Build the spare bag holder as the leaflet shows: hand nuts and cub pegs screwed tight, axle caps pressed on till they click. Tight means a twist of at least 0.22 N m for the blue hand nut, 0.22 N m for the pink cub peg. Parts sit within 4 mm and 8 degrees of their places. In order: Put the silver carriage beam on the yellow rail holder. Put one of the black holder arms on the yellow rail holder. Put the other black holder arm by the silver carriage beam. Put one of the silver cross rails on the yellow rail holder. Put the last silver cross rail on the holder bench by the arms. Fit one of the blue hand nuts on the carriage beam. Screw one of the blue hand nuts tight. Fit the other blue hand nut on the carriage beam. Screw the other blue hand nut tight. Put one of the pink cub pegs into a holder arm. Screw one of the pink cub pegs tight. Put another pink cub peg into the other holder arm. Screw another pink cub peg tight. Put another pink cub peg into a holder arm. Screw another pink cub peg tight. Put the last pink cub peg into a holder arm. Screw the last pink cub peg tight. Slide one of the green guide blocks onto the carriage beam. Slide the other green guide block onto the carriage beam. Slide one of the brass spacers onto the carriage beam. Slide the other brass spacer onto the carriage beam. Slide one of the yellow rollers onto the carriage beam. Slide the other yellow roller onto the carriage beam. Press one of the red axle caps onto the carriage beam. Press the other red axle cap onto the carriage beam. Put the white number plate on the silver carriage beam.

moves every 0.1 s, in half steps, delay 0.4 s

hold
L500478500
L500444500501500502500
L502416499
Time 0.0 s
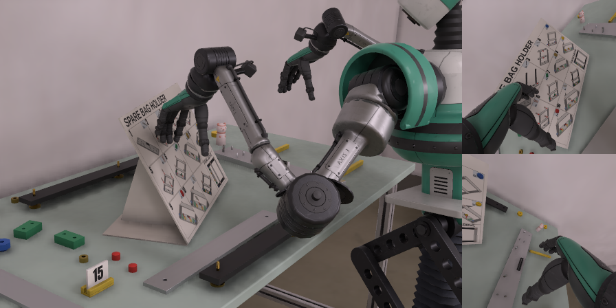C517 R548577659500600500439500580096t515488623i521606624m504606625r487607622l472604602e633560677 L481588562500600501560500420096t515512623i521394624m504394625r487393622l472396602e535595496

L502406499
L502426499
L500462500
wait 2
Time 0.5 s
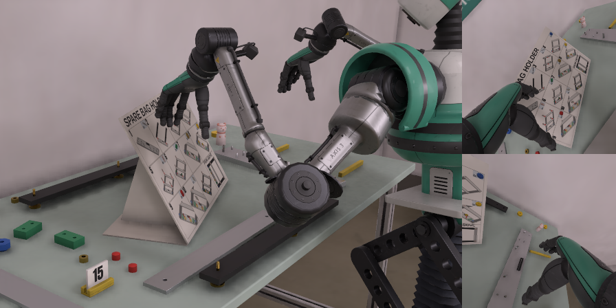C517 R547577659500600500439500580096t515488623i521606624m504606625r487607622l472604602e633560677 L481576562500600501560501420096t515512623i521394624m504394625r487393622l472396602e530590497

hold
L501500502
L502500508
L503498516502502499500
L504498524503504497500e488502514
L504498532505504496500e484506522
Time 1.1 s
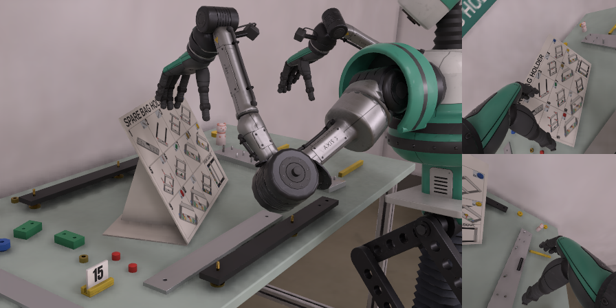C517 R548577659500600500439500580096t515488623i521606624m504606625r487607622l472604602e633560677 L481569562500600501560501420096t515512623i521394624m504394625r487393622l472396602e525584498

L505498541507504496500e483504525
L507494548507506496500e480500528
L511492553507506496500e476498531
L513490559507508496500e474496536
L515488565506508494500e473494538
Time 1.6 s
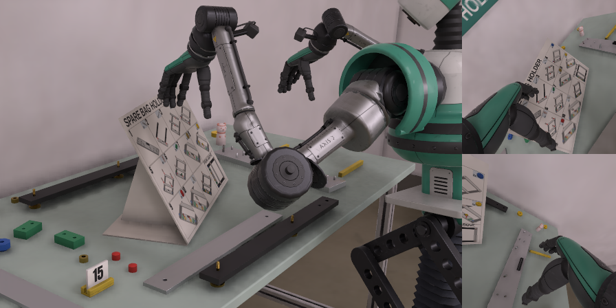C517 R548577659500600500439500580096t515488623i521606624m504606625r487607622l472604602e633560677 L482569568502600503558502418096t515512623i521394624m504394625r487393622l472396602e522584500

L518484568505508496500e469490542
L520482569505508496500e469486542
L524480568503508497500e470484543
L524476566503506497500e471476541
L525476563502504499500e473474540
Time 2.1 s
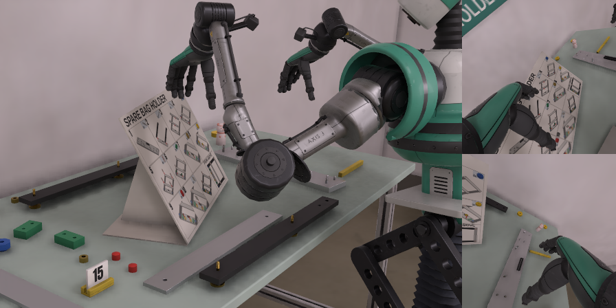C517 R547577659500600500439500580096t515488623i521606624m504606625r487607622l472604602e633560677 L485566585507599508552503414096t515512623i521394624m504394625r487393622l472396602e515582510

L526476561500504500500e474470538
L527474556
L525476551499500503500
L521476546499498503500e482460529
L517478541497498503500e485456518
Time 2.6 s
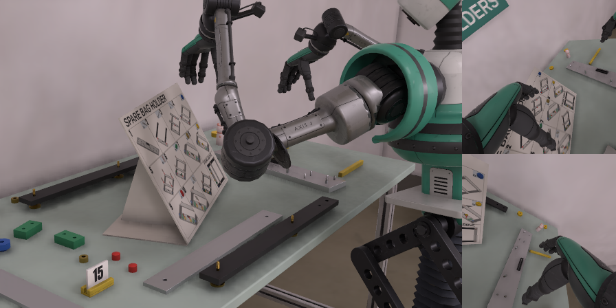C517 R548577659500600500439500580096t515488623i521606624m504606625r487607622l472604602e633560677 L491561600509599509547503412096t515512623i521394624m504394625r487393622l472396602e509577519

L515478533497496503500e488454514
L511482528497494505500e491456511
L508482525497492505500e492458509
L504486518497490505500e494462508
L502486514497490503500e496462501
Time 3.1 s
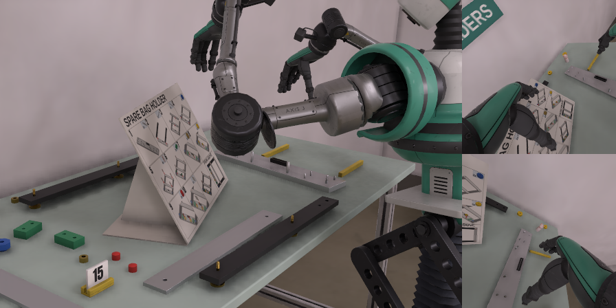C517 R548577659500600500439500580096t515488623i521606624m504606625r487607622l472604602e633560677 L497555613507600505547501412096t515512623i521394624m504394625r487393622l472396602e503565528

L499488509497490503500e498464501
L496488508499490503500e499468498
L495490504499490504500e501474496
L496492501499492504500e501478497
L496494501499494503500e501480497
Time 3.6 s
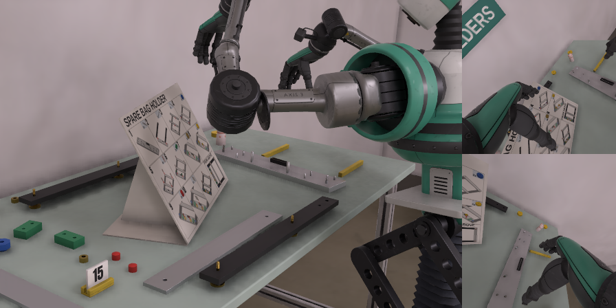C517 R547577659500600500439500580096t515488623i521606624m504606625r487607622l472604602e633560677 L498551618503600501554500416096t515512623i521394624m504394625r487393622l472396602e501555530

L496496501498494501500e501486496
L496496499e501492496
hold
L500498500
hold
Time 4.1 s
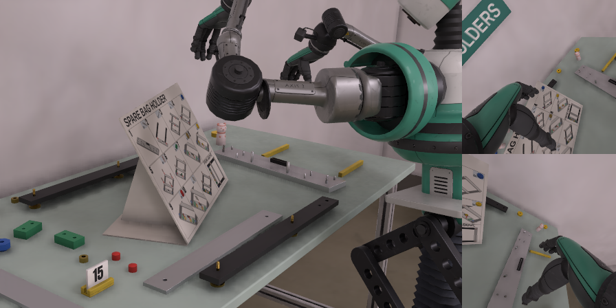C517 R548577659500600500439500580096t515488623i521606624m504606625r487607622l472604602e633560677 L497550619500600500559500419096t515512623i521394624m504394625r487393622l472396602e501550529

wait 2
R498502494496500501500
R496506487489500504500e503502501
R490514476482502508500e505502503
R485518467472504511500e508504504
R483522455462504512500e509508503
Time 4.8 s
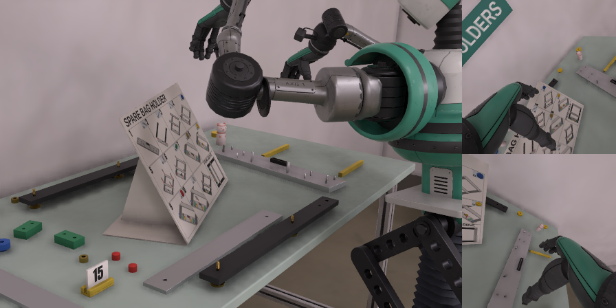C517 R547577659500600499439501580096t515488623i521606624m504606625r487607622l472604602e633560677 L497549619500600500560500420096t515512623i521394624m504394625r487393622l472396602e501549529

R481522443452508514500e511510503
R482520432442512515500e514510504
R483516421433516514500e516512505
R483508415422522511500e518514505
R484494413410530508500e520514504
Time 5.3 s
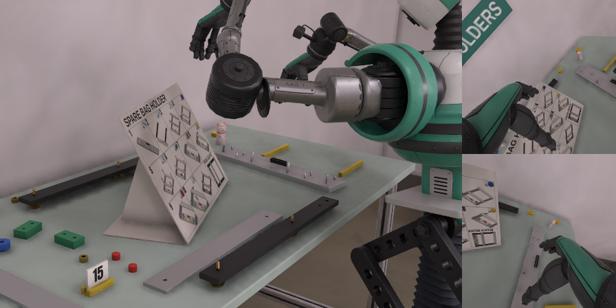C517 R544581650492597477441514579096t515488623i521606624m504606625r487607622l472604602e634561677 L497550619500600500560500420096t515512623i521394624m504394625r487393622l472396602e501549529

R485480415398536502500e525516505
R485466421389542494500e525518505
R483450436379548485500e525518505
R479438456372554476500e529518505
R473430482363556467500e528518503
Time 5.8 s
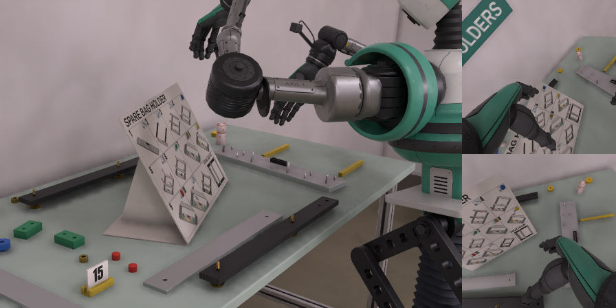C517 R539582627473561426453559565096t515488623i521606624m504606625r487607622l472604602e638564678 L497549619500600500560500420096t515512623i521394624m504394625r487393622l472396602e502549529

R466418511359556462500e526516502
R457412541357556461500e520512502
R453414568356554459500e516508503
R453428595354552459500e513506502
R456450615352550460500e513506502
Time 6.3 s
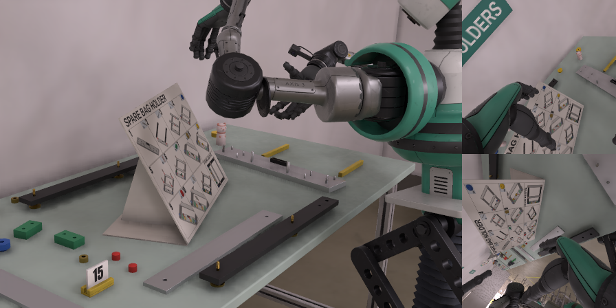C517 R531564615437478425483597485096t515488623i521606624m504606625r487607622l472604602e644568679 L497549619500600500560500420096t515512623i521394624m504394625r487393622l472396602e501549529

R464480628350550461500
R473510635350550461500
R486536637353550464500e513506500
R502550640362554471500e515506499
R522552651381562478500e519512500
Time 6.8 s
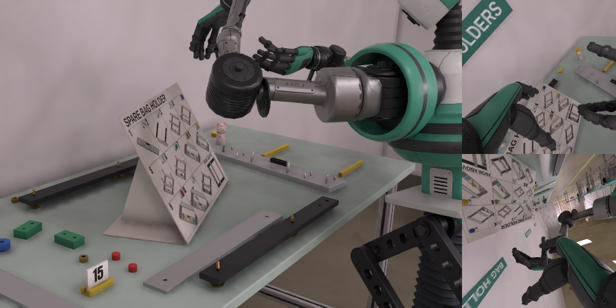C517 R517546643406471520476509403096t515488623i521606624m504606625r487607622l472604602e648569680 L497550619500600500560500420096t515512623i521394624m504394625r487393622l472396602e501549529

R548550659400566478500e523518499
R569556652416566475500e529518499
R584562628427560471500e529516499
R591570599433550467500e527516498
R594570568438542465500e527514498
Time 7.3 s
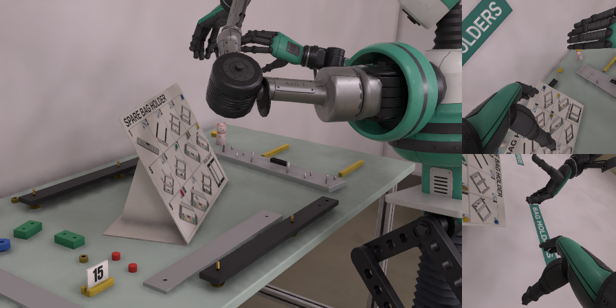C517 R519559677426537556436437456096t515488623i521606624m504606625r487607622l472604602e651570680 L497550619500600500560500420096t515512623i521394624m504394625r487393622l472396602e502549529

R593562547445534466500e525510498
R591554527449524466500e522510497
R586546512454516469500e522510497
R576536500460512473500e520506498
R568528495467508475500e516506497
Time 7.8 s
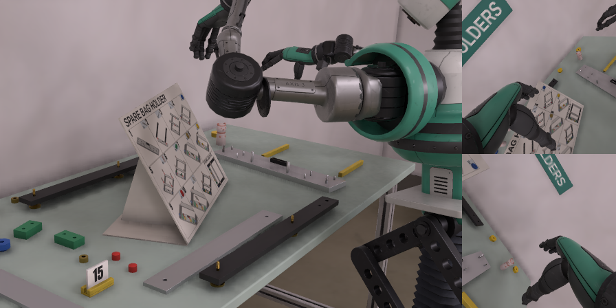C517 R542577703467584543416453528096t515488623i521606624m504606625r487607622l472604602e659574680 L497549619500600500560500420096t515512623i521394624m504394625r487393622l472396602e501549529

R556520492472504480500e512504498
R545512490476500485500e510504499
R535510491481500487500e506502500
R523504494489500491500e504500499
hold
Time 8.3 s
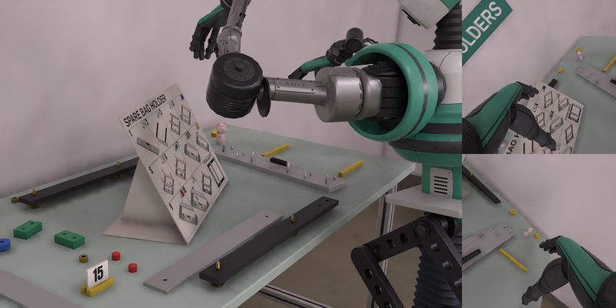C517 R563588703494599509414490549096t515488623i521606624m504606625r487607622l472604602e665577679 L497549619500600500560500420096t515512623i521394624m504394625r487393622l472396602e502549529

R504500499499500498500
hold
hold
hold
R500498500 L510512511501508502500
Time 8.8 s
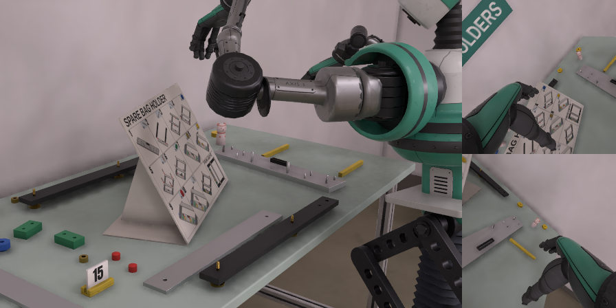C517 R569590702500600500413500550096t515488623i521606624m504606625r487607622l472604602e667577678 L497549619500600500560500420096t515512623i521394624m504394625r487393622l472396602e501549529

L523530526503520501500
L538554546503534501500
L549570560500544500500
L554578569500550500500
L557578570500552500500
L557580570500552500500
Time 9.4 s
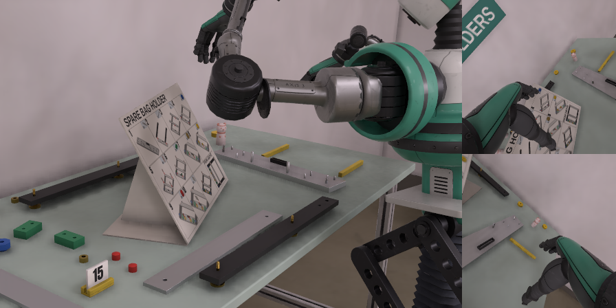C517 R569590702500600500413500550096t515488623i521606624m504606625r487607622l472604602e666577678 L501555624500600501550501413096t515512623i521394624m504394625r487393622l472396602e501551529

L557580570502552499500e498530545
L557580570502552499500e500530546
L556578568503552501500
L554578569503550501500
L554580569500550500500
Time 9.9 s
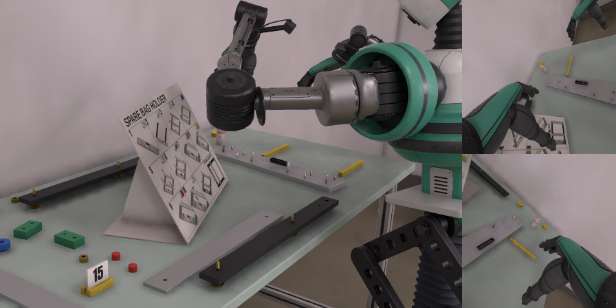C517 R569590702500600500413500550096t515488623i521606624m504606625r487607622l472604602e666577678 L514573639500600500512500401096t515512623i521394624m504394625r487393622l472396602e500557537

L557580570500552500500
L554582569502550499500
L553584565503548501500
L550586562501546502500
L541580550501538502500
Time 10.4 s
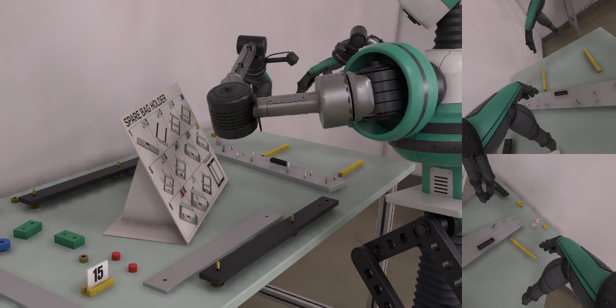C517 R569590702500600500413500550096t515488623i521606624m504606625r487607622l472604602e666577678 L530595658501600501463501407096t515512623i521394624m504394625r487393622l472396602e503568556

L528574535500526500500
L514558518502514499500e515518520
L504546507
L498526501
L499516498
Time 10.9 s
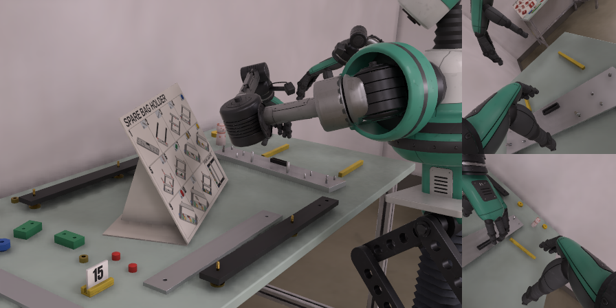C517 R569590702500600500413500550096t515488623i521606624m504606625r487607622l472604602e666577678 L541614671501600501434502425096t515512623i521394624m504394625r487393622l472396602e510576571

L499508498
hold
hold
hold
L501514497498500501500
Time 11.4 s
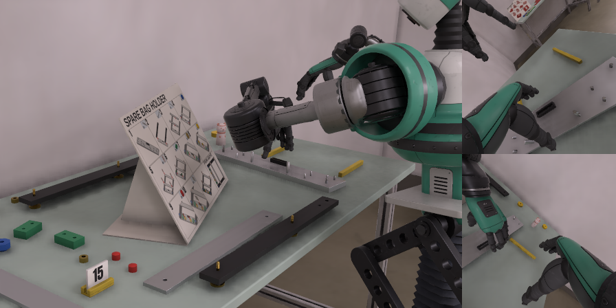C517 R569590702500600500413500550096t515488623i521606624m504606625r487607622l472604602e666577679 L542623673502600502431503427096t515512623i521394624m504394625r487393622l472396602e512579573

L503530495496500501500
L503544495
L501544497
L499536498
L499522498500502500500
L500510500
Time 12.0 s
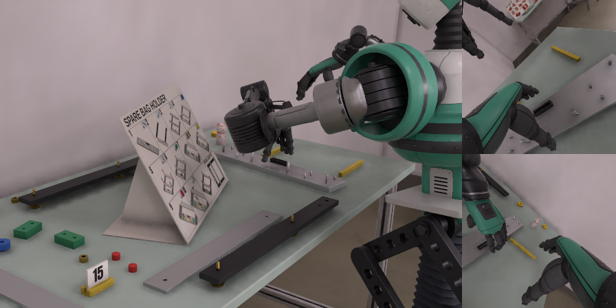C517 R569590702500600500413500550096t515488623i521606624m504606625r487607622l472604602e666577679 L542626672502600501431502427096t515512623i521394624m504394625r487393622l472396602e513580573

hold
L502502499
hold
hold
hold
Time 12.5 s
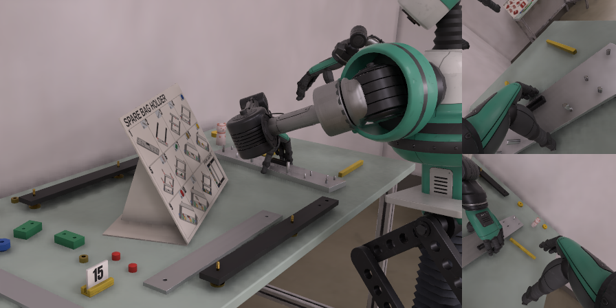C517 R569590702500600500413500550096t515488623i521606624m504606625r487607622l472604602e666577679 L542633672502600500431502428096t515512623i521394624m504394625r487393622l472396602e514583573

Lt500495501i500505501m500506500r500506500l500504502
Lt500489501i500511501m500512500r500511500l500508504
Lt500489501i500512501m500513500r500512500l500507504
Lt500496500i500505500m500501500r500506500
Lt500490502i500501501m500500501
Lt501474502i500509502m500504501
Lt502458499i499519502m500509501
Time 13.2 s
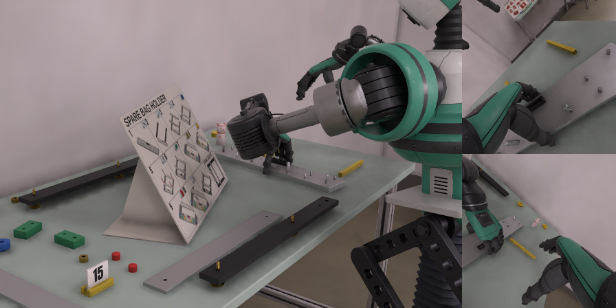C517 R569590702500600500413500550096t515488623i521606624m504606625r487607622l472604602e666577679 L542634672502600501431502428088t515505624i521403626m504401625r488402622l472401605e514584573

Lt502458497i499521501m500511500r500507500
Lt502459495i499524500m500511500l500502501
Li499525500r500509501
hold
L501502502i500523500
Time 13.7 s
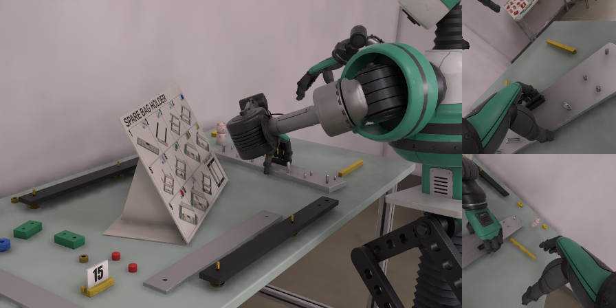C517 R569590701500600500413500550096t515488623i521606624m504606625r487607622l472604602e666577678 L542633672502600501431502428079t515498626i521404626m504404625r487404621l472404607e514584573

hold
L501498502
L500492500
L500480500
L501468502
L506448500500496500500
L513424496503492501500
L533410485503478501500t501458495i499522501r501505500e477468480
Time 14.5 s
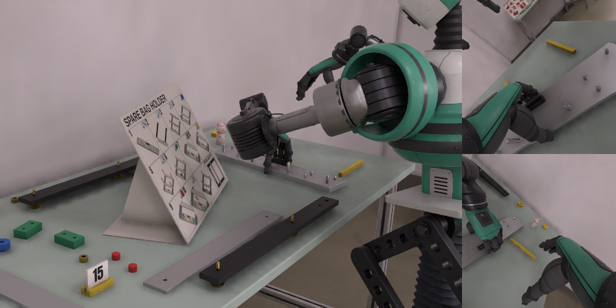C517 R569590702500600500413500550096t515488623i521606624m504606625r487607622l472604602e666577678 L542633672502600501431502428079t516499625i521406626m504405625r487405622l472406607e514584573

L558418471501454502500e474472466
L581440459500438500500e481484466
L592464453502432499500e491496478
L594476454502430499500e501508497
L594484454502430499500e515516520
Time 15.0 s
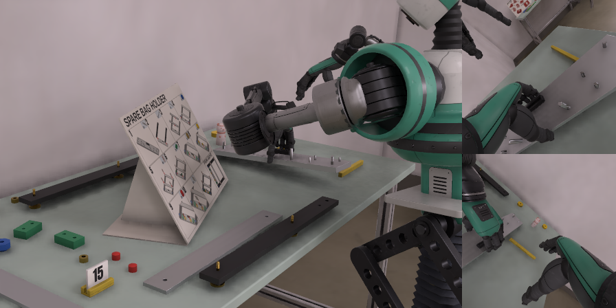C517 R569590702500600500413500550096t515488623i521606624m504606625r487607622l472604602e666577679 L544623671501600500436501423079t516499625i521405626m504405626r487405622l472406607e511580571

L593486457502428499500e528524541
L593488455500428500500i500524500r500505500e540528558
L593492455500430500500e556532574
L591496456500430500500t501460495r500497500e571536582
L585508457500434500500e580538577
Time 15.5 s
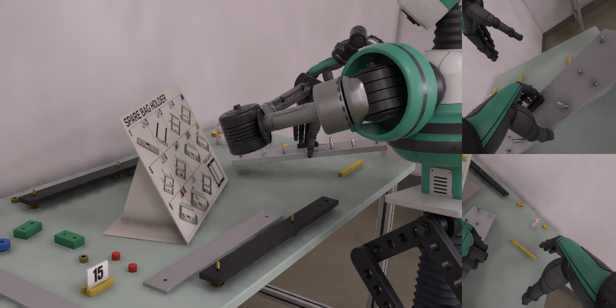C517 R569590702500600500413500550096t515488623i521606624m504606625r487607622l472604602e666577678 L567616658501600500494500400079t517498625i521404626m504404626r488407622l472406607e512582570

L572518464500444500500e572522567
L548528474499462503500r500505500e548508545
L523530486499482503500e523504520
L507526496498494501500e507506502
L499516498m500512499r500497500e499504496
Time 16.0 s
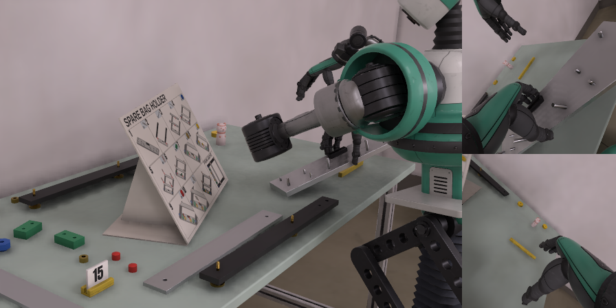C517 R569590702500600500413500550096t515488623i521606624m504606625r487607622l472604602e666577678 L587617648503600500548499412079t516497625i521404626m504403626r488408622l472406607e525589584

L499504498e497502497
L501496497e497500499
Le497498499
hold
hold
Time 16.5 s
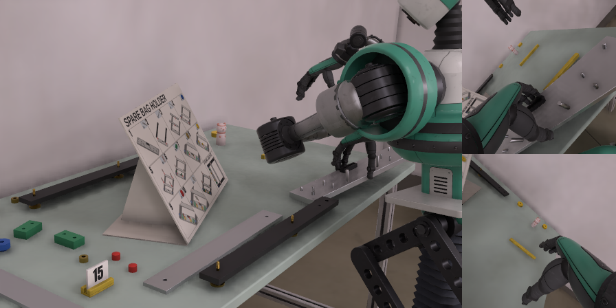C517 R569590702500600500413500550096t515488623i521606624m504606625r487607622l472604602e666577678 L593626645502600499563498422079t516498625i521404626m504404626r488410621l472406607e532591589

hold
hold
hold
hold
L501488497t503460495r500499500
hold
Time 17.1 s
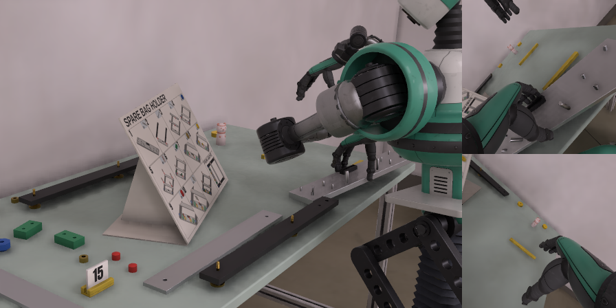C517 R569590702500600500413500550096t515488623i521606624m504606625r487607622l472604602e666577678 L594627645502600499563498422079t516498625i521404626m504403626r488409621l472406607e532592589

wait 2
L498496501501502497500
L497502503501504497500
L495510504
L497512503502504499500
L496512501
L497518499499502498500t501468489i499527495m500516498r500506500l501504501
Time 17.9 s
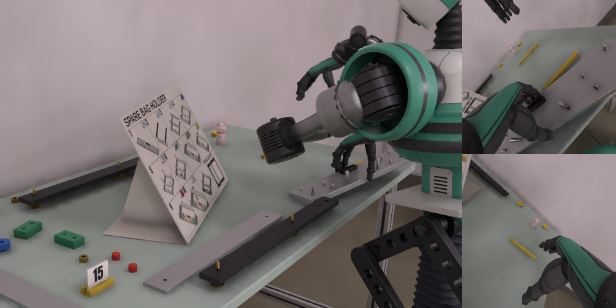C517 R569590702500600500413500550096t515488623i521606624m504606625r487607622l472604602e666577678 L593627645502600499562498422079t516498625i521404626m504403626r488409621l472406607e531592588

L503528495t497528502i500497498m500500501l501506502
L504530492t497540505i500488499m500491501r499500500l500501500
L500498500500500500500i501483500m500487501r500497500
Lt498529502i501488500m500488501
Lt498521499i500498500m500495500l500498500
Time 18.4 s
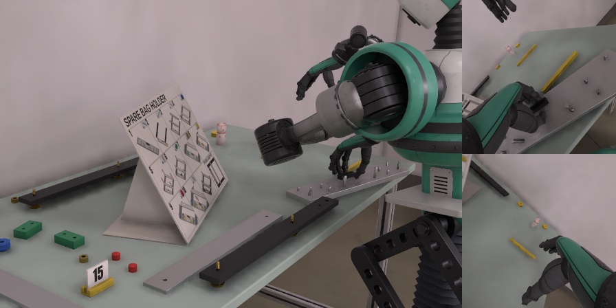C517 R569590702500600500413500550096t515488623i521606624m504606625r487607622l472604602e666577678 L592630647503600501560499420023t518457620i521421626m504418625r488409621l472407608e530592587

Lt499504499i500503500m501500500r500499500
Lt500498500m500502500
Rt500501500i500499500m500499500r500499500l500499500 Lt500499500i500498500m500499500r500496500l500498499
Rt500506501i500494501m500493500r500493500l500495503 L502500499496500501500t500506500i500492500m500492500r500491500l500493497
R500500500501500502500t500511501i500489501m500488500r500488500l500492504 L502500499494500502500t500511500i500490501m500488500r500488500l500490495
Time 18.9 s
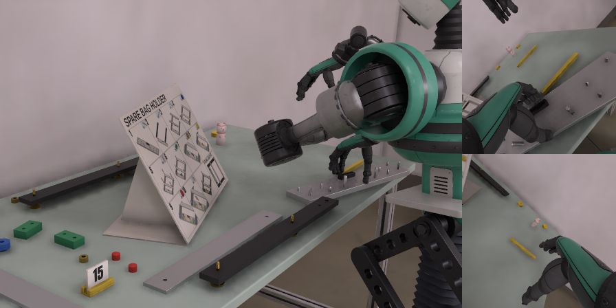C517 R569590702500600500413500550096t515488623i521606624m504606625r487607622l472604602e666577678 L592630647503600502561500420078t515499624i521406625m504408625r488410621l472408608e530592586

Rt500515501i500486501m500488500r500488500 L500498500494500502500r500491500
R500498500t500509500i500492500m500494500r500494500l501495502 Li500496500
Rt500513501i500494501m500497500r500494500l501494502 L500488500
Rt500502500i500499500m500497500r500497500l500495502 L500478500m500499500
R500500500t500507500i500497500m500498500r500496500 L500456500e498480513
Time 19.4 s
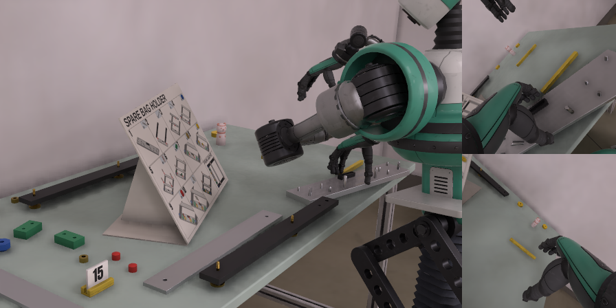C517 R569590702500600500413500550090t515494624i521599625m504599625r488599622l472600605e667577678 L592630647502600500561499420090t515505624i521401626m504401626r488400622l472400605e531592587

Rt501517499i500492500m500496500l500499501 L500432500e492456526
R502500499t500497500i500500499r500499500 L491410505500516500500e468420525
L480400509500536500500e447408505
Ri500504500 L466394507500554500500e432420474
L459394497499562498500e431438449
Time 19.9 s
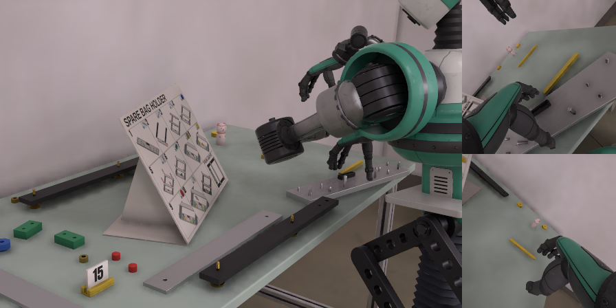C517 R569590702499600501413499550067t515508625i521589626m504591625r488590622l472591608e667577678 L592626647502600499560498420096t515510624i521397625m504396626r487396622l473400604e531591588

L454398481499566498500
L452404463500564500500
L453412448500560500500
L458418436500556500500
L463418432499552498500
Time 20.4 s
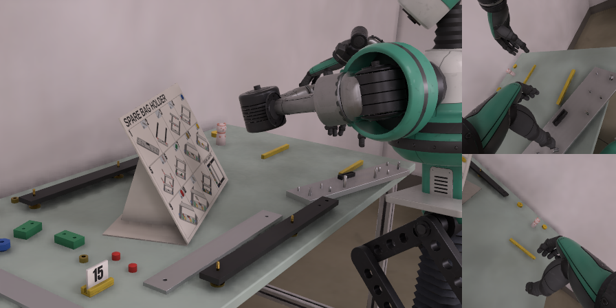C517 R569590702499600500413499550068t515506625i521589626m504588625r488589622l472591609e667577678 L586601648501600499531499405096t515510624i521397625m504396625r488396622l473400604e518572587

L468414433499548498500
L464416436497538499500
L456420437498528501500
L439434436
L424448436497498499500
